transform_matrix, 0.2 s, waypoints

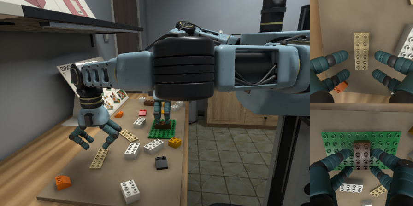R 398 10 858, 1 3 -100, -5 100 2, 36, tips 19 -26 131, 19 26 131, -19 26 131, -19 -26 131. L 559 233 853, 0 0 -100, -99 -17 0, 38, tips 19 27 111, 19 -27 112, -19 -27 112, -19 27 112. Base. Camera 285 691 1157, 19 -93 -32, -98 -19 -4
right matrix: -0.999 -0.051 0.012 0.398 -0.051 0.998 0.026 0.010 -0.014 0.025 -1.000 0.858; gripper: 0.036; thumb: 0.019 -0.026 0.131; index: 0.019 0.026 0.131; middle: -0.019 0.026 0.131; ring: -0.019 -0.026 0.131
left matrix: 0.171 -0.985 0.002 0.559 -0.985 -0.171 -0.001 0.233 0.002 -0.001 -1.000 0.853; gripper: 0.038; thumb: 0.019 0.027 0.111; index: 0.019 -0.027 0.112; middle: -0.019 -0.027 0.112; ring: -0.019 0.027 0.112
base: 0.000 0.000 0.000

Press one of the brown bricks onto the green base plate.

right matrix: -0.999 -0.051 0.002 0.398 -0.051 0.999 0.001 0.010 -0.002 0.001 -1.000 0.860; gripper: 0.015; thumb: 0.019 -0.014 0.131; index: 0.019 0.014 0.131; middle: -0.019 0.013 0.131; ring: -0.019 -0.013 0.131
left matrix: 0.171 -0.985 0.002 0.559 -0.985 -0.171 -0.002 0.233 0.002 -0.001 -1.000 0.854; ring: -0.019 0.027 0.111
base: 0.001 -0.001 0.001
